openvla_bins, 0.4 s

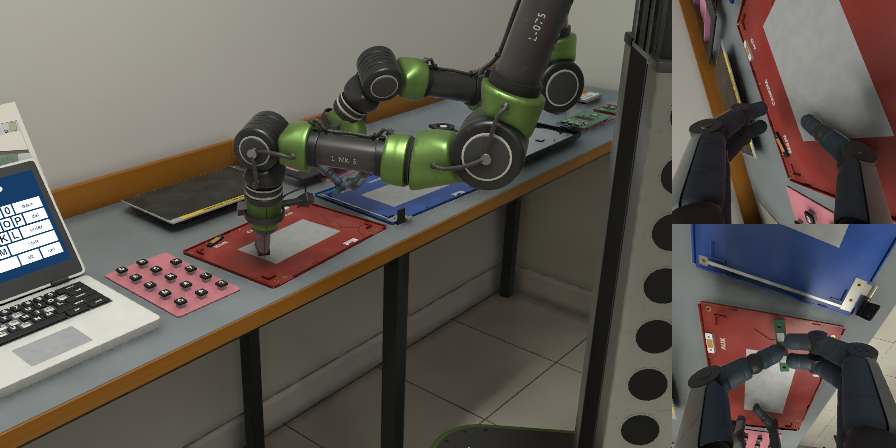R 13 -69 1544, 0 92 39, 92 15 -36, 1, tips 0 -10 129, 12 9 130, -12 9 130. L -138 7 1434, -16 30 94, 15 95 -28, 37, tips 0 28 146, 12 -26 146, -12 -26 146. Base. Camera 605, -1 -92 -39

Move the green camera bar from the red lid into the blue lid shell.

146 106 189 129 153 139 0 128 128 128 128 128 128 128 128 128 128 128 128 128 128 128 74 128 128 128 128 128 128 128 128 128 128 128 128
